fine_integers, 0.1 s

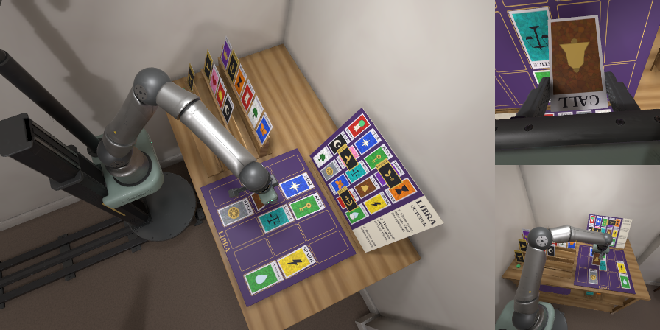R 483 -365 942, 27 -1 -96, 1 100 0, 67. Camera 301 -595 1860, 16 35 -92, 91 -41 0
48328,-36511,94170,170,28670,-64,6666

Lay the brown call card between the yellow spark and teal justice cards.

48253,-41636,93224,175,29230,-55,6508
